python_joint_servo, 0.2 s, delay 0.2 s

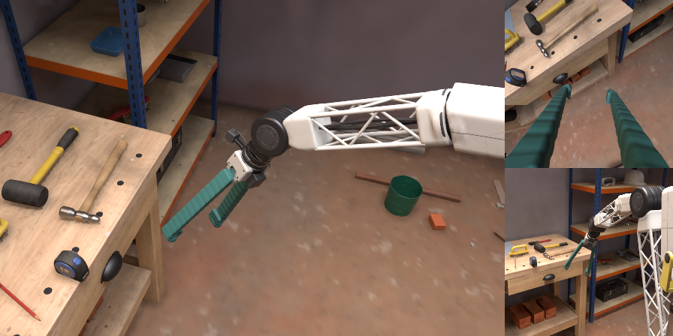R joints 13 17 103 13 36 16, 938 -143 878, 44 4 -90, -55 -78 -30, 126. Torso joints 182. Camera 656 618 1899, 13 -70 -70, -96 -27 9
arm.servo_j([0.224, 0.295, 1.806, 0.234, 0.620, 0.285])
arm.gripper.move(0.126)
torso.move(0.182)

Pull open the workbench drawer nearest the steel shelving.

arm.servo_j([0.111, 0.374, 1.782, 0.154, 0.509, 0.109])
